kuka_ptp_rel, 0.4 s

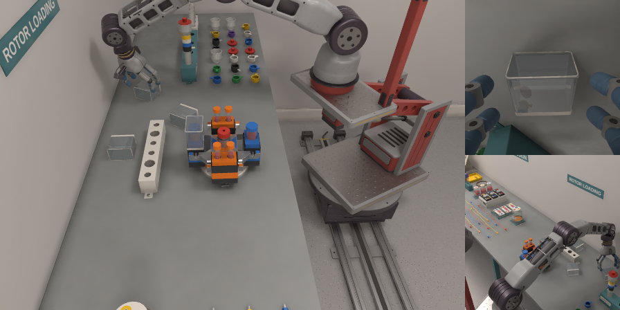R joints 23 61 57 -18 73 36, 911 -338 69, -27 -21 -94, 62 -78 0, 90, tips 18 -53 146, 18 53 147, -18 53 146, -18 -53 147. Torso joints 376. Base. Camera 1157 858 785, -34 -65 -68, -89 46 0

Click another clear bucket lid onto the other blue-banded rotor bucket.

PTP_REL {A1 1.01, A2 1.59, A3 2.15, A4 -0.12, A5 -3.91, A6 0.13}
GRIP(77.5)
SET_thumb({thumb_x 0.0, thumb_y 5.1, thumb_z 0.0})
SET_index({index_x 0.0, index_y -6.2, index_z 0.0})
SET_middle({middle_x 0.0, middle_y -7.4, middle_z 0.0})
SET_ring({ring_x 0.0, ring_y 6.8, ring_z 0.0})
